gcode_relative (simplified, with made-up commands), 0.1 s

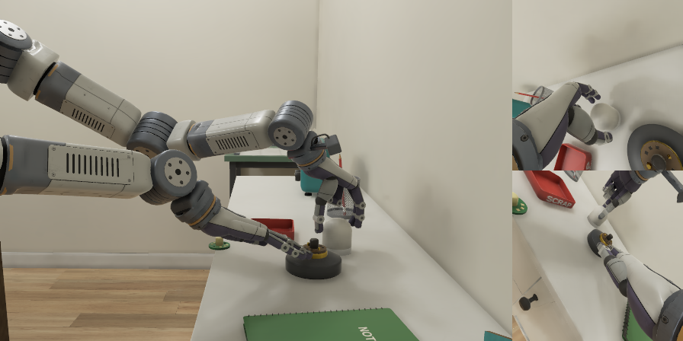R 610 236 11, 18 3 -98, 59 80 13, 30, tips 55 104 75, 27 143 97, 4 153 102, -18 145 97, -40 122 87. L 686 472 58, 0 0 -100, -57 -82 0, 73, tips 15 -3 125, 24 -90 126, 6 -91 125, -10 -42 59, -22 -40 53. Base. Camera 938 -407 318, -43 88 -17, 90 44 0

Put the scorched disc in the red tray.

T1 G91 G1 X0.0 Y0.0 Z0.0 A0.0 B0.0 C0.0 S29.4
T2 G91 G1 X-1.1 Y-15.4 Z7.3 A0.0 B0.1 C-0.5 S74.5
T2 M100 (ring) 0.1 -0.3 -1.7
T2 M100 (little) 0.4 1.5 5.0
